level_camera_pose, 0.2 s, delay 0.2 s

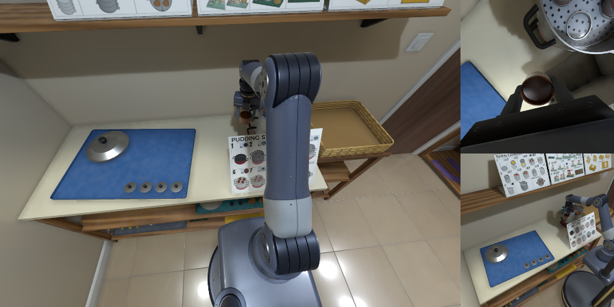R 72 553 605, 0 100 0, 98 0 -20, 58. Base. Head -6 54. Camera 1593, 0 81 58, 100 0 0
R518638401500600500598500480058 B500500500 E500500

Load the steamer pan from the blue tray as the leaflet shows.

R542635410500600500591500459048
